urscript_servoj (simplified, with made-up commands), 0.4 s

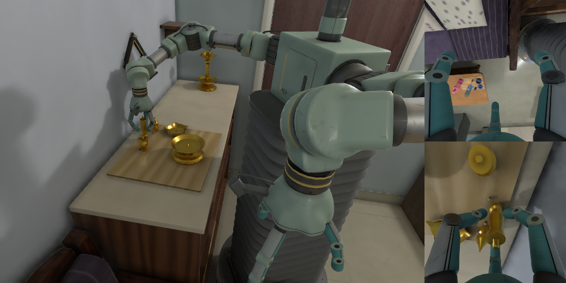R joints 94 45 -119 78 -103 78 -125, 554 -353 63, -1 0 -100, 69 -73 -1, 33, tips 0 -25 146, 21 12 145, -21 12 145. L joints -13 111 12 117 -101 95 -89, 358 445 253, 0 0 -100, 0 -100 0, 142, tips 0 82 147, 71 -41 147, -71 -41 147. Torso joints 441. Base. Camera 557 666 624, -25 -81 -53, -96 27 5
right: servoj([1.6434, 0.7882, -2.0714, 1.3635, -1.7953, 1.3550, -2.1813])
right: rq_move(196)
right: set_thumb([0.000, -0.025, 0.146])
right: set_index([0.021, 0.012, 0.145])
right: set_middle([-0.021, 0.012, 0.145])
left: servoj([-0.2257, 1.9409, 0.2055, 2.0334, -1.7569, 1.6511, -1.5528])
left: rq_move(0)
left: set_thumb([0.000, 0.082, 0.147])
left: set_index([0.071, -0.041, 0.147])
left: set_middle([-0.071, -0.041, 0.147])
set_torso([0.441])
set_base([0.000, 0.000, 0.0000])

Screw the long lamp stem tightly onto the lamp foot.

right: servoj([1.6394, 0.7882, -2.0704, 1.3635, -1.7966, 1.3494, -2.1780])
right: rq_move(203)
right: set_thumb([0.000, -0.015, 0.146])
right: set_index([0.022, 0.013, 0.146])
right: set_middle([-0.022, 0.012, 0.146])
